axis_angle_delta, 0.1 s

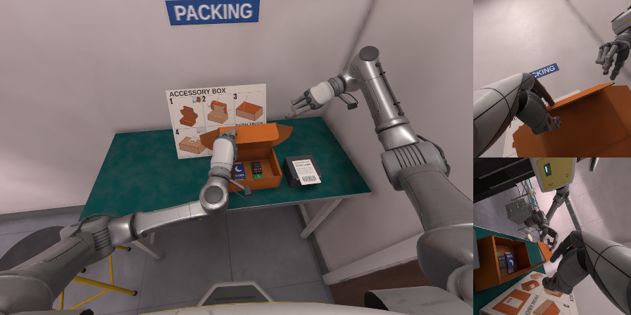R 675 -236 252, 19 65 -74, -65 64 40, 21, tips 14 24 134, 17 77 135, 7 47 80, -11 43 71. L 593 -24 215, 84 -27 -47, -50 -4 -87, 14, tips 15 -30 134, 16 -73 135, 7 -47 80, -11 -44 71. Base. Head -3 50. Camera 132 -5 674, 64 -3 -77, -5 -100 0

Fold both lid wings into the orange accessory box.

right position: 0.0 0.0 0.0; gripper: 2.1; thumb: 0.0 0.1 0.0; index: -0.1 0.0 0.0; middle: 0.0 0.1 0.0; ring: 0.0 0.0 0.0
left position: -0.1 0.4 2.5; rotation: -0.25 0.97 -0.01 1.7; gripper: 1.1; thumb: 0.0 0.0 0.0; index: 0.0 0.7 -0.1; middle: 0.0 0.0 0.0; ring: 0.0 0.0 0.0
base: 0.0 0.0 0.0
head: -0.1 0.0
